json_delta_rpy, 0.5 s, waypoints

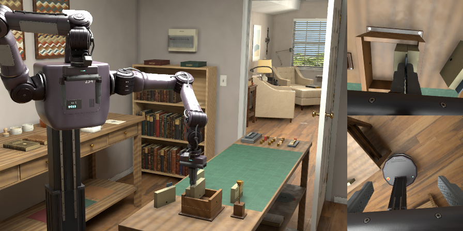R 430 -111 1415, 0 0 -100, 0 -100 0, 110. L 347 431 1000, -1 2 -100, -86 -51 0, 2. Base. Camera 1807 -640 1650, -82 54 -19, 55 84 1

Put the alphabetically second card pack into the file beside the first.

{"right": {"position": {"x": 0.1, "y": -0.5, "z": 0.0}, "rotation": {"roll": 0.1, "pitch": -0.1, "yaw": 0.0}}, "left": {"position": {"x": -2.2, "y": 2.0, "z": -15.1}, "rotation": {"roll": -1.4, "pitch": -0.7, "yaw": 0.4}, "grip": 0.14}, "base": {"forward": -0.1, "left": -0.1, "turn_left": 0.0}}
